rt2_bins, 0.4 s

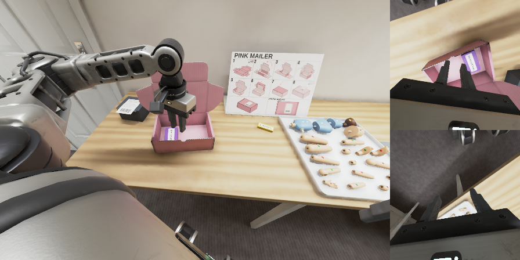R 338 -255 950, 0 0 -100, 0 100 0, 69. L 342 255 950, 0 0 -100, 0 100 0, 26. Base. Head 32 46. Camera 108 43 1251, 59 37 -72, 53 -85 0

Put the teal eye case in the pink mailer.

0 128 128 128 128 128 128 96 128 128 128 128 128 128 196 114 130 75 128 128
